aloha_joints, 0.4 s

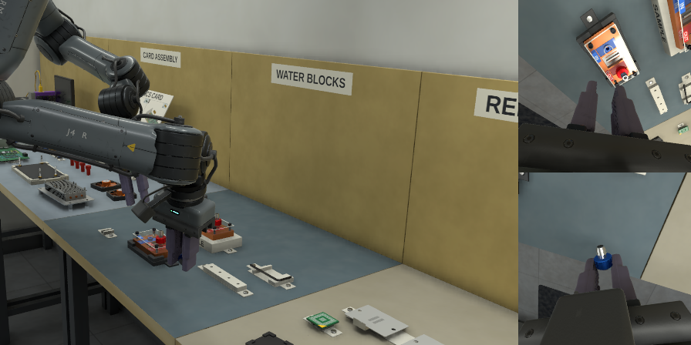R joints -29 -9 31 113 -79 -69 22, 201 -259 102, 9 21 -97, 40 -90 -16, 20. L joints 38 31 -90 109 -54 -48 12, 256 27 128, 8 -23 -97, 73 -65 21, 22. Torso joints 645. Base. Camera -278 -1084 505, 59 76 -25, 79 -61 3
[0.660, 0.533, -1.565, 1.899, -0.944, -0.843, 0.212, 0.24, -0.514, -0.162, 0.544, 1.973, -1.373, -1.199, 0.391, 0.22, 0.645, 0.000, 0.000, 0.000]

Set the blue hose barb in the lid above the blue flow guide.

[0.457, 0.705, -1.462, 2.004, -0.574, -0.803, 0.450, 0.24, -0.579, -0.008, 0.244, 1.944, -1.210, -0.920, 0.003, 0.00, 0.645, 0.000, 0.000, 0.000]
